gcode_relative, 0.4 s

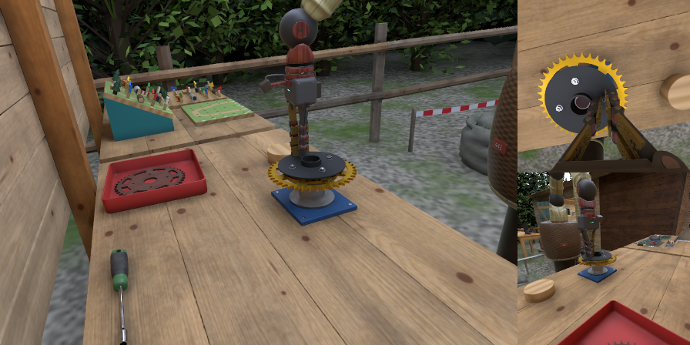R 710 78 126, 0 -1 -100, 31 -95 1, 7. Base. Camera 715 882 435, 12 -90 -41, -99 -10 -8

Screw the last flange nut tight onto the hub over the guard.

G91 G1 X0.0 Y0.0 Z0.0 A0.0 B0.0 C0.0 S18.7
